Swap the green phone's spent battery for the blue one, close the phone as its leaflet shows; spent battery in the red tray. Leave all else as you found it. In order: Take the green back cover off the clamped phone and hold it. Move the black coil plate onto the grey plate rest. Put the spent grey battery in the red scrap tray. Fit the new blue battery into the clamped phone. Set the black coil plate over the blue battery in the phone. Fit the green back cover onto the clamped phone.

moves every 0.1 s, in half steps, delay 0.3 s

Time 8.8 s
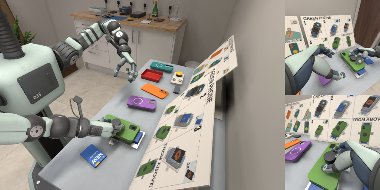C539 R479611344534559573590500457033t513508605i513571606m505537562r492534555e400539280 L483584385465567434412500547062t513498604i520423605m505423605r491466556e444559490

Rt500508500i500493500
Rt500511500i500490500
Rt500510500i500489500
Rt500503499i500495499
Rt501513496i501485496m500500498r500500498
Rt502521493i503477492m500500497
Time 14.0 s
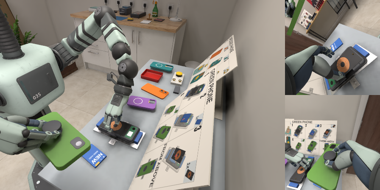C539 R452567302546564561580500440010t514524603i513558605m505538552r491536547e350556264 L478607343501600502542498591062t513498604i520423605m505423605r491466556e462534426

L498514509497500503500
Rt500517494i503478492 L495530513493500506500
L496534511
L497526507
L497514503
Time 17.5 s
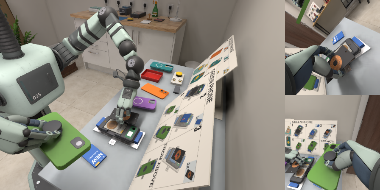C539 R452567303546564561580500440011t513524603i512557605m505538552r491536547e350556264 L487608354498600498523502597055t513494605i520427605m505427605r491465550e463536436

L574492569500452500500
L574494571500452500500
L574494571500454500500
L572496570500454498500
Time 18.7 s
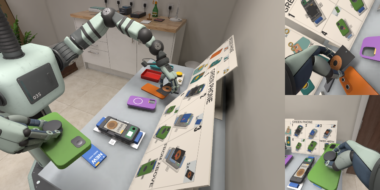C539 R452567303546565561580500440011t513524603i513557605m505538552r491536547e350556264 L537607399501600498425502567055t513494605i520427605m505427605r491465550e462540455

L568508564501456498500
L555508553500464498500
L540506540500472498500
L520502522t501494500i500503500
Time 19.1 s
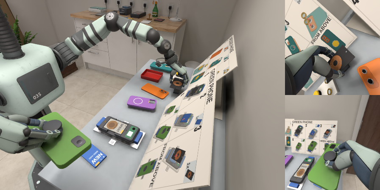C539 R452567303546565561580500440011t513524603i513557605m505538552r491536547e350556264 L553609414502600499407502537055t513494605i520427605m505427605r491465550e465544452

L504498507502496500500
hold
hold
hold
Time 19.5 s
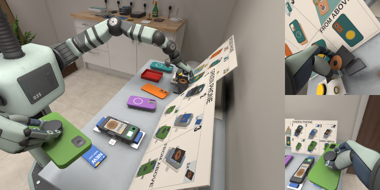C539 R452567303546565561580500440011t513524603i513557605m505538552r491536547e350556264 L561610421503600499402503521055t513494605i520427605m505427605r491465550e469548447

hold
L480502486
L462506470500502498500
L457512467
L463520472500502498500
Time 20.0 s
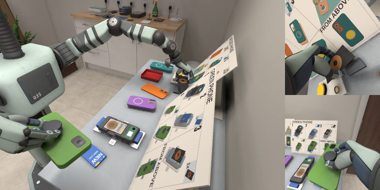C539 R452567303546565561580500440011t513524603i513557605m505538552r491536547e350556264 L561610421503600500402502521055t513494605i520427605m505427605r491465550e469548446

L477530483
L493534496
L498528500
L498518500
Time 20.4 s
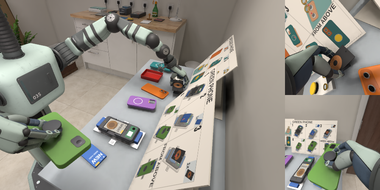C539 R452567303546564561580500440011t513524603i513557605m505538552r491536547e350556264 L553614414504600500403504522055t513494605i520427605m505427605r491465550e466545450

L498510500
hold
hold
hold
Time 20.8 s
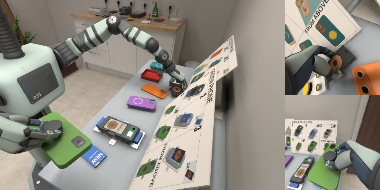C539 R452567303546565561580500440011t513524603i513557605m505538552r491536547e350556264 L552619413504600500403504522055t513494605i520427605m505427605r491465550e467547450

Lt500497500i500502500m500501500
Lt499500500i500501500m500501500
Lt500501500i500499500m500499500
hold
Lt500501500i500498500m500498500
Li500498500m500498500
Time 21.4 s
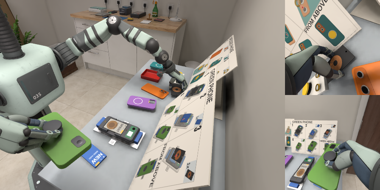C539 R452567303546565561580500440011t513524603i513557605m505538552r491536547e350556264 L552620414504600500403504522056t513495605i520427605m505427606r491465550e468547450

Lt500502500i500498500m500498500
Li500498500r500500501
L496486501r500501503
L494462499500502500500r500501504
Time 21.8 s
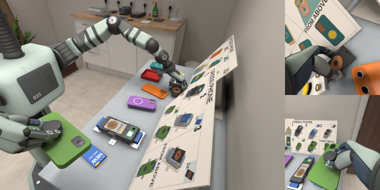C539 R452567303546565561580500440011t513524603i513557605m505538552r491536547e350556264 L552620413504600500403504522059t513496605i520425605m505425606r491465550e468547450

L480448484500512500500
L456448461500530500500r500500502e481476515
L436456445500542502500e478476521
L431464440500546502500r500500501
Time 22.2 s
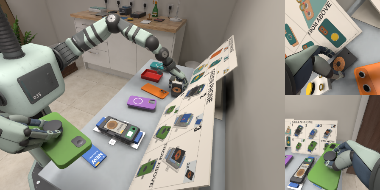C539 R452567303546565561580500440011t513524603i513557605m505538552r491536547e350556264 L552615413504600500403504524061t513497605i520423605m505424605r491466554e467546450

L428474437500548500500
L425482435500550500500
L425488435500550502500
L427492433500550502500
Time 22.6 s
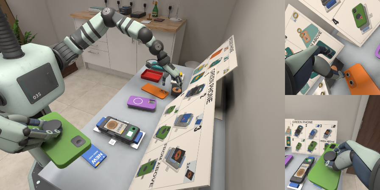C539 R452567303546565561580500440011t513524603i513557605m505538552r491536547e350556264 L538606401503600499415503553061t513497605i520423605m505424605r491466555e462540454

L427492433500550500500
L425496433500550500500
L425498433500550502500
L425502433500550502500e509502477
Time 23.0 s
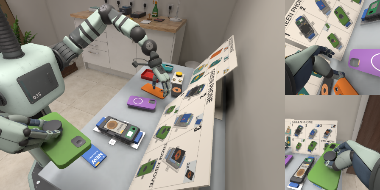C539 R452567303546565561580500440011t513524603i513557605m505538552r491536547e350556264 L522604386502600498441503581061t513497605i520423605m505424605r491466555e459536455

L425504435500550500500
L425506435500550500500
L425506433500550502500
L425508433500548502500
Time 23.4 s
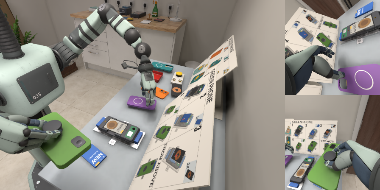C539 R452567303546565561580500440011t513524603i513557605m505538552r491536547e350556264 L506604371501600498475502597061t513497605i520423605m505424605r491466555e459535451

L425508435500548500500
L425508435500548500500
L436510445500542500500
L452514460500532500500
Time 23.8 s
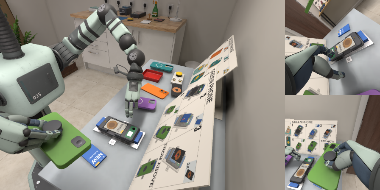C539 R452567303546565561580500440011t513524603i513557605m505538552r491536547e350556264 L490605357500600499512501599061t513497605i520423605m505424605r491466555e461535442

L470512476500520500500
L488506493
hold
hold
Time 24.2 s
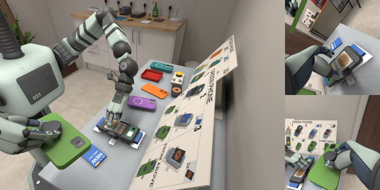C539 R452567303546564561580500440011t513524603i513557605m505538552r491536547e350556264 L477608346500600500540501592061t513497605i520423605m505424605r491466555e463535430

hold
hold
hold
L500504502
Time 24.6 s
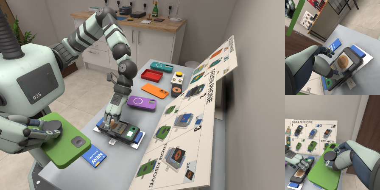C539 R452567303546564561580500440011t513524603i513557605m505538552r491536547e350556264 L477609345500600499541501591061t513497605i520423605m505424605r491466555e463535429

L500508502
L500510502498502500500
L500510502
L500510502
L499508502
L499508502
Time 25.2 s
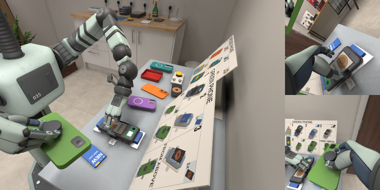C539 R452567303546564561580500440011t513524603i513557605m505538552r491536547e350556264 L477610345499600499542501591061t513497605i520423605m505424605r491466555e464536429

L499510502
L499510502
L499510502
L499510502
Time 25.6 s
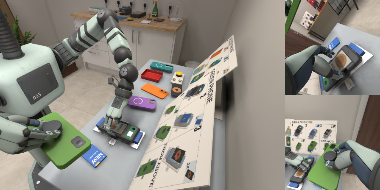C539 R452567303546564561580500440011t513524603i513557605m505538552r491536547e350556264 L477612345499600499542502591061t513497605i520423605m505424605r491466555e464537428

L499510502
L499498502
Lm500499500
hold
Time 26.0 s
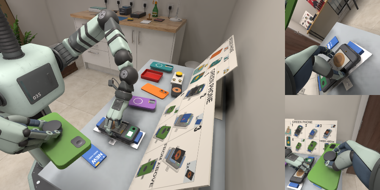C539 R452567303546564561580500440011t513524603i513557605m505538552r491536547e350556264 L477615345499600499542502591061t513498605i520423605m505424605r491466555e465538428

hold
hold
hold
Li500501500
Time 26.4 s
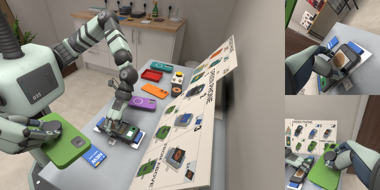C539 R452567303546564561580500440011t513524603i513557605m505538552r491536547e350556264 L477615345499600499542502591062t513498605i520423605m505423605r491466555e465538428

L499500504t500497500i500505500m500504500
L499500504501498498500t500493500i500508500m500507500
Lt500490500i500510500m500510500
L499500504500500500500t500489500i500511500m500511500
Lt500489500i500499500m500505500
Lt500498500i500501500m500501500
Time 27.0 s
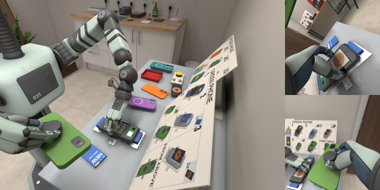C539 R452567303546564561580500440011t513524603i513557605m505538552r491536547e350556264 L477615345500600499541501591053t513494605i520429605m505428605r491466555e465538428

Lt500492500i499504500m500503499r500500498
L499500504t501488498i499509499m500507498
L499490502m500509498r500500497
L499478502t501487498i499510499m500509498
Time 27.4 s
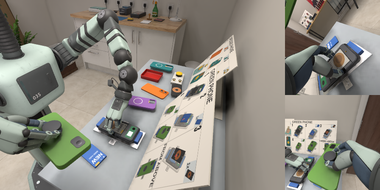C539 R452567303546564561580500440011t513524603i513557605m505538552r491536547e350556264 L477615345500600499542501591049t513491605i520429605m505429606r491466555e464538428

L499466504r500500498
L499464504i500508500r500500498
L499476502
L500490500m500507499r500500498
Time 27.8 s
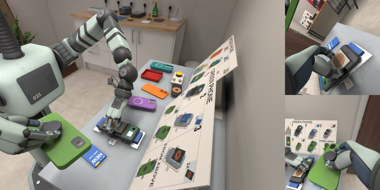C539 R452567303546564561580500440011t513524603i513557605m505538552r491536547e350556264 L477612345500600499542501591047t513491604i520431605m505431605r491466552e464537428

hold
L499498502r500499498
L500498508500498500500
L507494529500488500500
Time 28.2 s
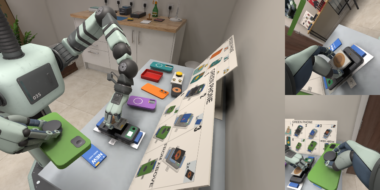C539 R452567303546564561580500440011t513524603i513557605m505538552r491536547e350556264 L477608345500600499541501591047t513491604i520431606m505431605r491466550e463535429

L519490555500478500500r500499498
L529488580498470500500
L534486595498462500500
L536486601500460500500
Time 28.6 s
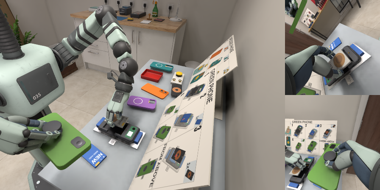C539 R452567302546564561580500440011t513524603i513557605m505538552r491536547e350556264 L479607349500600500536500593047t513491604i520431606m506431605r491465549e462534431

L533488599502460500500e472502584
L535490597502460500500
L535492599500460500500
L535494599500460500500
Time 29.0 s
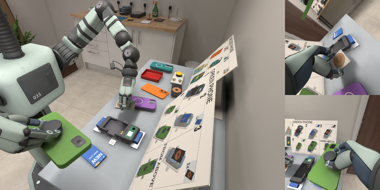C539 R452567303546564561580500440011t513524603i513557605m505538552r491536547e350556264 L486605369500600499509501600047t513491604i520431606m506431605r491465547e457532449

L535494599500460502500
L535496599500460502500
L535498599500460500500
L535502599502460500500
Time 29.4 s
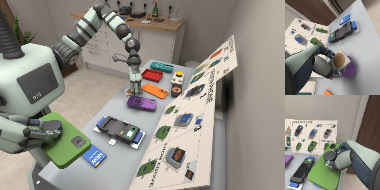C539 R452567303546564561580500440011t513524603i513557605m505538552r491536547e350556264 L495604390500600499478501598047t513491604i520431606m506431605r491465547e450534467

L535502599502458500500e476536549
L535504597502458500500e486558553
L535506597500460500500e491568549
Rt499516495i504477491 L535506599500460500500e495570540
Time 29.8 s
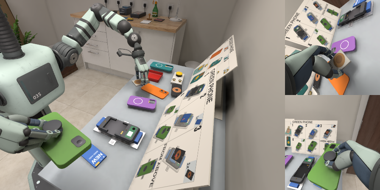C539 R452567303546564561580500440011t513524603i513557605m505538552r491536547e350556264 L503604411500600499449501586047t513491604i520431606m506431605r491465547e443539479

L535504599502460500500e497566531
L535506599502460500500e499560523
L534506593502462500500e502554516
L526506576502468500500e504536507
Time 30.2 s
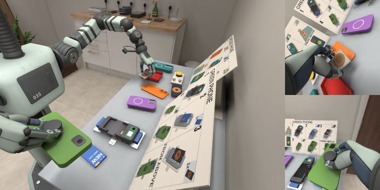C539 R452567303546565561580500440011t513524603i514557605m505538552r491537547e350556264 L511605433500600498425501567047t513491604i520431606m506431605r491465547e440553491

L517506556502476500500e501520504
L509502529502486500500
hold
hold
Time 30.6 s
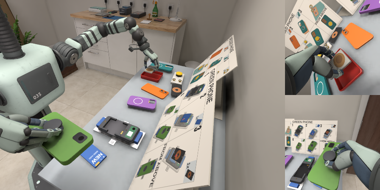C539 R452567303546565561580500440011t513524603i516557605m505538552r491536547e350556264 L518607451500600499411501545047t513491604i520431606m506431605r491465547e440565495

Rt500517495i500478491
hold
hold
hold
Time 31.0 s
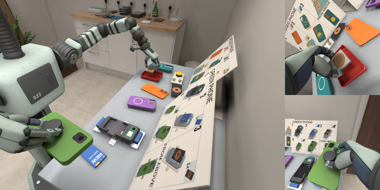C539 R452567303546565561580500440011t513524603i516557605m505538552r491536547e350556264 L519608453500600500409500542047t513491604i520431606m506431605r491465547e439566495

L497496497
hold
hold
L498498500
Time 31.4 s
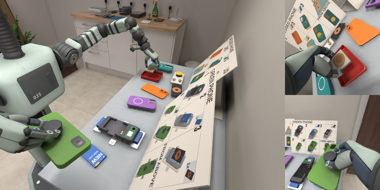C539 R452567303546565561580500440011t512523603i512557605m505538552r491536547e350556264 L519608453500600500409500542047t513491604i520431606m506431605r491465547e439566495

hold
L500510498498500499500
L503530493
L504546493500498500500
L501550496500498500500
L498542499
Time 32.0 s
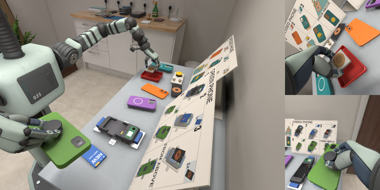C539 R452567303546565561580500440011t512523603i512557605m505538552r491536547e350556264 L519608452501600499409501542047t513491604i520431606m506431605r491465547e439567495

L498528499
L498516499
hold
hold
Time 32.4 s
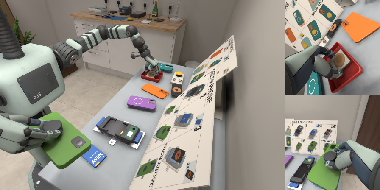C539 R452567303546565561580500440011t512523603i512557605m505538552r491536547e350556264 L520619451501600499409501541047t513491604i520431606m506431605r491465547e439571496

Lt502486499i499507499r500499500
hold
L498498500
hold
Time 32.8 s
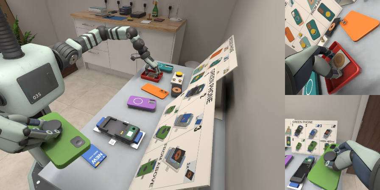C539 R452567303546565561580500440011t512523603i512557605m505538552r491536547e350556264 L520620451501600499409501541047t512491604i520432606m506431605r491465547e440571496

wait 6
Lt502490499i500505499m499504499
Lt500497500i500501500m500501500
Lt500501500i500499500m500499500
hold
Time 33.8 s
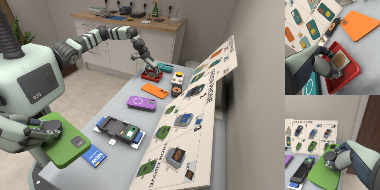C539 R452567303546565561580500440011t512523603i512557605m505538552r491536547e350556264 L520620451501600499409501541047t513491604i520432605m506431605r491464547e440571496

Lt500501500i500499500m500499500
Lt500501500i500499500m500499500
Lt500503500i500496500m500497500
Lt500507500i500494500m500494500r500501503
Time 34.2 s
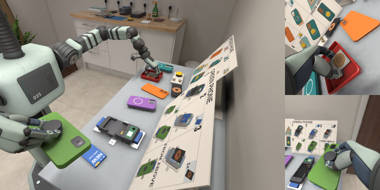C539 R452567303546565561580500440011t512523603i512557605m505538552r491536547e350556264 L520620451501600499409501541050t513493604i520430605m505430605r491464547e440571496

Lt500505500r500502505
Lt500503500r500502506
L498494500r500501505
L496476501t500499500r500501504
L495456495500502500500
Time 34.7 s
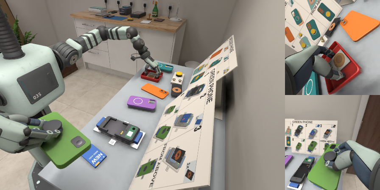C539 R452567303546565561580500440011t512523603i512557605m505538552r491536547e350556264 L520620451501600499409501541062t513499604i520424605m505424605r491465550e440571496

L485452473500510500500e507486494
L475458446500520500500e510484491
L464472424500528500500e512480489
L459478411500534500500
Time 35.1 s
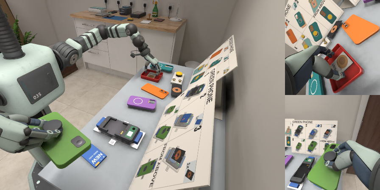C539 R452567303546565561580500440011t512523603i512557605m505538552r491536547e350556264 L519614450501600499409501542062t513498604i520424605m505424605r491467555e440569495

L458486407500536500500
L457488405500536500500
L457490405500536500500
L458492407500536498500
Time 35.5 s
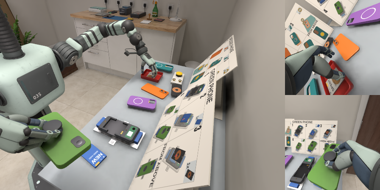C539 R452567303546565561580500440011t512523603i512557605m505538552r491536547e350556264 L511608433501600499421501561062t513498604i520424605m505424605r491467555e442565493

L458492407500536498500
L458492407498536500500
L458492407498536500500
L458494407500536500500
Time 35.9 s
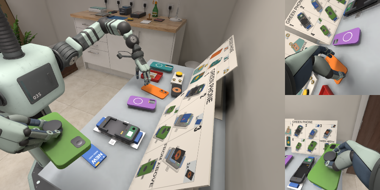C539 R452567303546565561580500440011t512523603i512557605m505538552r491536547e350556264 L502607413501600499440501580062t513498604i520424605m505424605r491467555e446557488

L455496406500536500500
L456498408498536500500
L458498407498536500500
L458500407500536500500
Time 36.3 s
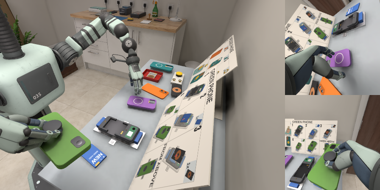C539 R452567303546565561580500440011t512523603i512557605m505538552r491536547e350556264 L493606392501600500465501594062t513498604i520424605m505424605r491467555e453549478

L458504407500536500500
L458506407498536500500
L458506409498536499500e530498415
L458504409498536499500e525502412
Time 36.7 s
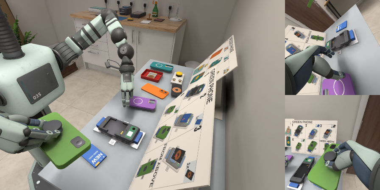C539 R452567303546565561580500440011t512523603i512557605m505538552r491536547e350556264 L484606371500600500492500600062t513498604i520424605m505424605r491467555e460542462

L458504407500536500500e519502405
L458506407500534500500
L456508410498534500500
L456510410498534499500
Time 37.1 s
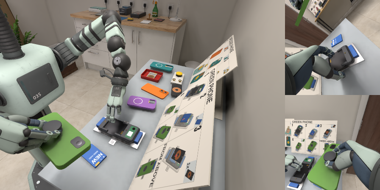C539 R452567303546565561580500440011t512523603i512557605m505538552r491536547e350556264 L475607351500600499519501598062t513498604i520424605m505424605r491467555e465541444

L459514411500534498500
L463520418500530500500
L472526441498524500500
L482528465498516500500
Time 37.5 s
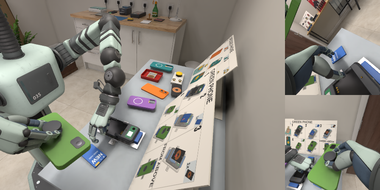C539 R452567303546565561580500440011t512523603i512557605m505538552r491536547e350556264 L466610330500600499544501590062t513498604i520424605m505424605r491467555e467542422

L491516488500508500500
hold
L499498502
hold
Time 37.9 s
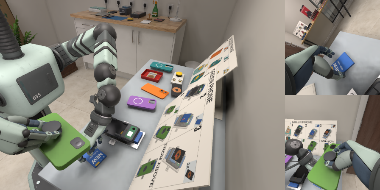C539 R452567303546564561580500440011t512523603i512557605m505538552r491536547e350556264 L460615318499600500558501581062t513498604i520424605m505424605r491467555e464546405

L499500502
L500504502
L500508502498500499500
L500510502
L500510502
